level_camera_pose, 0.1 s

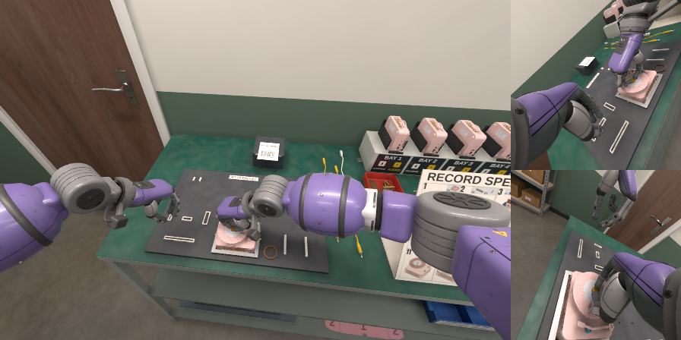R -63 563 331, 0 100 1, -89 -1 46, 2, tips 18 34 106, 18 57 108, 6 45 63, -10 43 56. L -227 488 326, 0 100 -1, -58 0 -81, 12, tips 15 -33 124, 24 -61 125, 7 -60 126, -10 -40 66. Base. Head 5 45. Camera 622, 0 70 71, 100 0 0
R484641333500600501411499546002t500500500i500500500m500500500r500500500 L443622332500600499442500419012t500500500i500500500m500500500r500500500 B500500500 E500500

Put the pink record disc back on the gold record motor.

R484641333500600501411499546000t501510495i502489494m500499500 L443622332500600499442500419013r500499499
